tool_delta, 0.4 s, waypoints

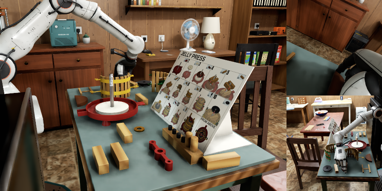R -149 380 1346, -20 98 -6, -31 0 95, 89, tips 21 -10 177, 21 140 178, 9 62 106, -14 57 94, -30 55 85. Base. Camera 414, 0 31 95, 100 0 0

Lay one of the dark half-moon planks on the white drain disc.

R500500500500500500484t501519504i501481503m500499495r500500496l501501496
